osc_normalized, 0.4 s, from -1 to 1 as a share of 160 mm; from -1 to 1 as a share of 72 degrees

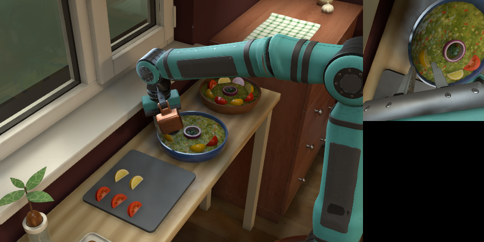R 622 76 78, -7 -10 -99, -58 -80 12, 36. Camera -127 819 885, 54 -59 -60, -73 -68 0

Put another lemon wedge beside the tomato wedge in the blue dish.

[-0.136, 0.507, 0.023, -0.014, 0.013, -0.263, 0.35]
